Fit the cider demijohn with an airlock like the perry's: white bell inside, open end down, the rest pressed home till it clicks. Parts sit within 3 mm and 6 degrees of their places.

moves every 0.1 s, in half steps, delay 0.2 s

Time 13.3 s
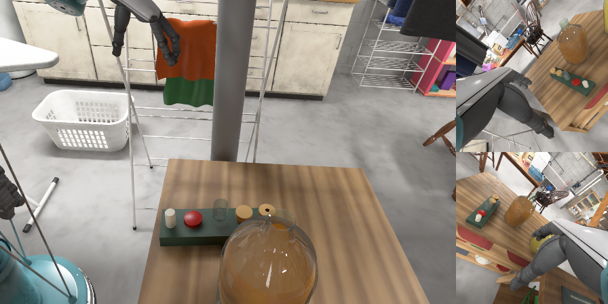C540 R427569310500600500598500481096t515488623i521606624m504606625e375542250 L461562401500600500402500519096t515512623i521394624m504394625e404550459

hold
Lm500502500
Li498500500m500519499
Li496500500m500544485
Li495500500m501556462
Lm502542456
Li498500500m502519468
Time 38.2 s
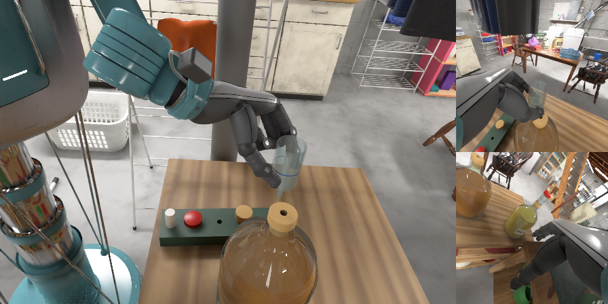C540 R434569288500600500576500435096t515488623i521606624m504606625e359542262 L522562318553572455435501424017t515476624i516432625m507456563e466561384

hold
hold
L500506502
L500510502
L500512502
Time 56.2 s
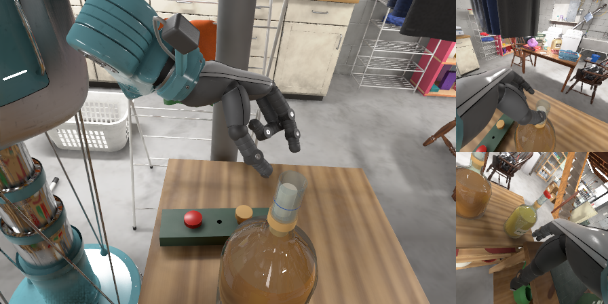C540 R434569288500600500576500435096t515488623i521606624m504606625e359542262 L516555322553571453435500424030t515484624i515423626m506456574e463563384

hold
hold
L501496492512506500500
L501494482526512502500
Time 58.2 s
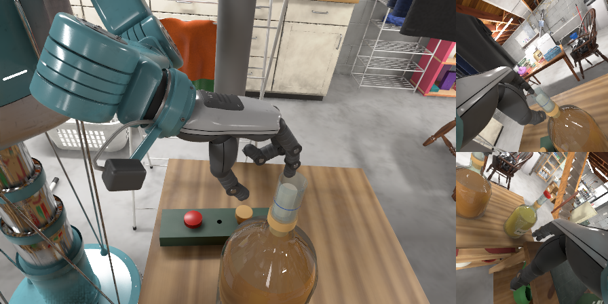C540 R434569288500600500576500435096t515488623i521606624m504606625e359542262 L515563314538592504412538470030t515484624i515423626m506456574e469551374

L500512500
L500508500
hold
L502504498
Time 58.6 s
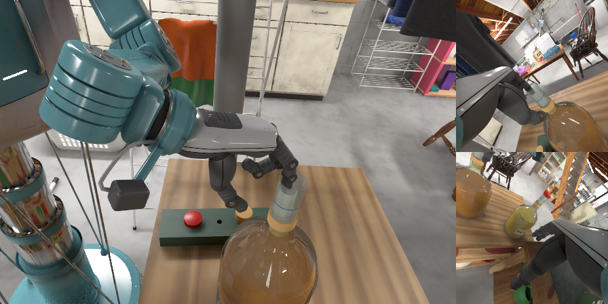C540 R434569288500600500576500435096t515488623i521606624m504606625e359542262 L515567314538592504413538469030t515484624i515422626m506456574e468552375

L504504499
L504504499
hold
L502502498
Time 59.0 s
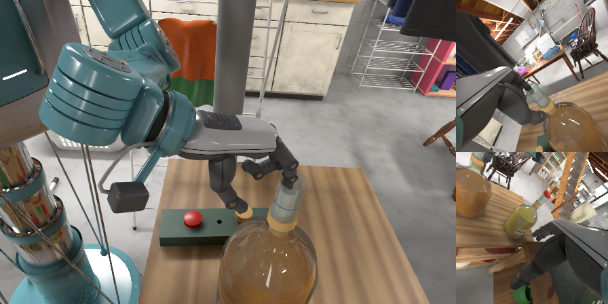C540 R434569288500600500576500435096t515488623i521606624m504606625e359542262 L515567314539592504413538469030t515484624i515422626m506456574e468552374

L502496500
L502488500i500501499
L500474500
L500464500
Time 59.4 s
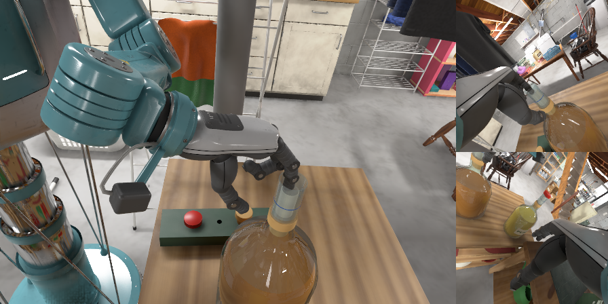C540 R434569288500600500576500435096t515488623i521606624m504606625e359542262 L516566314538592504412538470030t515484624i515422625m506456574e469551374

L499466504492496499500i500499500
L499470506482492499500
L500480510474488498500
L500486512470486497500
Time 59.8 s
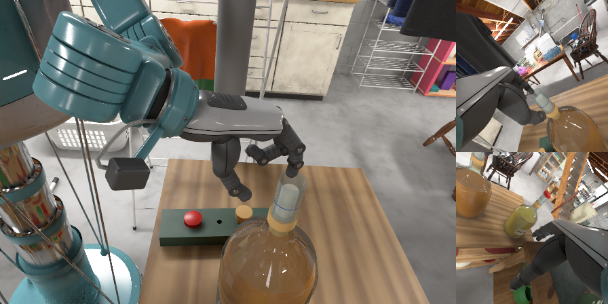C540 R434569288500600500576500435096t515488623i521606624m504606625e359542262 L515559314539592499414536465030t515484624i515422625m506456574e470550374

L500492514468486497500
L500494514468486497500
L500496514470484497500
L500496514470484497500
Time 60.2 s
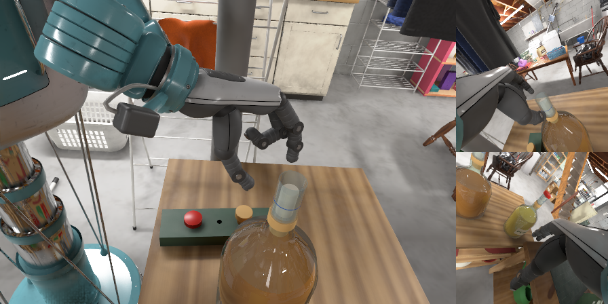C540 R434569288500600500576500435096t515488623i521606624m504606625e359542262 L515557316541590484418529451030t515484624i515422625m506456574e468554377

L499498516468486497500
L499498516468486497500
L501500516470484497500
L499500516470484497500
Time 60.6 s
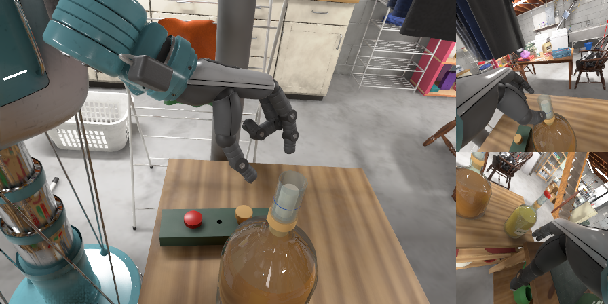C540 R434569288500600500576500435096t515488623i521606624m504606625e359542262 L515555319546582466426515435030t515484624i515422625m506456574e465559380

L499502518470486497500
L499502520472488497500e471524514
L500500514484492497500e477516506
L499500504494496499500
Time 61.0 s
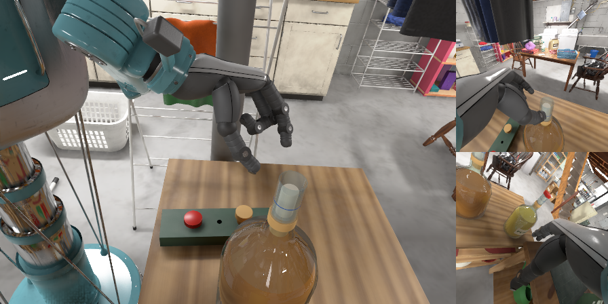C540 R434569288500600500576500435096t515488623i521606624m504606625e359542262 L516555322552572454433501426030t515484624i515422625m506456574e461563383

hold
hold
L492514509
L485530518
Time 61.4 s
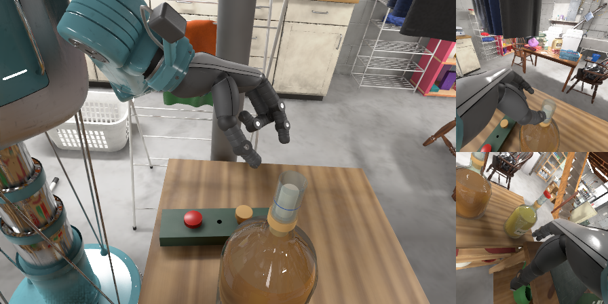C540 R434569288500600500576500435096t515488623i521606624m504606625e359542262 L516555323553571453435500424030t515484624i515422625m506456574e459564383

L477546529
L472558538
L466572547
L463578551e467536576
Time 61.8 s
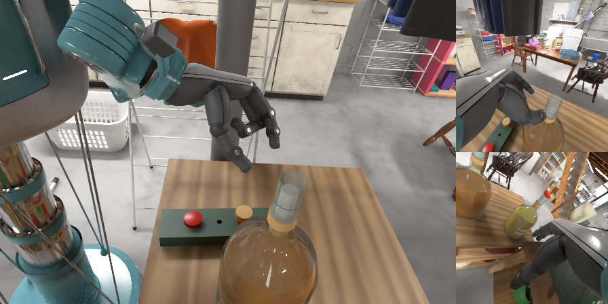C540 R434569288500600500576500435096t515488623i521606624m504606625e359542262 L512563327553571453434500425030t515484624i515422625m506456574e454570391

L463580553
L463580551
L461580550
L461578550e466512573
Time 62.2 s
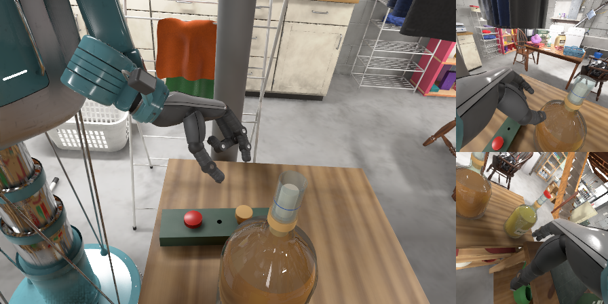C540 R434569288500600500576500435096t515488623i521606624m504606625e359542262 L503581340553571453434500425030t515484624i515422625m506456574e446577408

L461580550e470506572
L461580550502500500500
L461580550
L461580550
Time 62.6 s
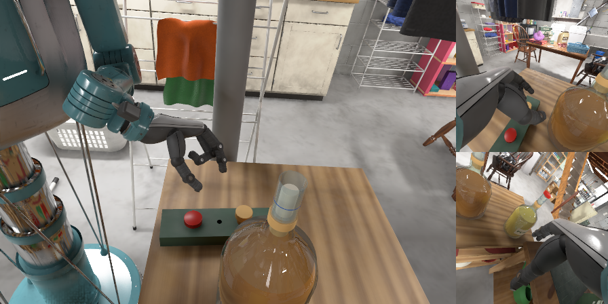C540 R434569288500600500576500435096t515488623i521606624m504606625e359542262 L495599350553571454434500425030t515484624i515422625m506456574e439579423

L461580552e475492555
L463578551e480492547
L468580545e482492536
L472582536e484496522
